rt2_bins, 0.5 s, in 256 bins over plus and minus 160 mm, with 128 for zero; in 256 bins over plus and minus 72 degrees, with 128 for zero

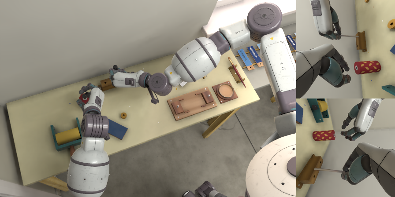R 792 -27 172, 79 -23 -56, 41 89 21, 0, tips 22 45 152, 25 68 154, 9 55 80. L 785 164 162, 70 26 -67, -38 92 -4, 15, tips 22 -39 153, 30 -71 155, 6 -76 154. Base. Camera 312 326 1237, 24 -32 -91, -66 -74 8

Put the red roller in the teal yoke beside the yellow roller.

0 128 128 128 128 128 128 254 128 128 128 128 128 128 128 128 128 128 128 128 128 128 128 255 128 123 128 128 131 128 128 134 128 128 128 128
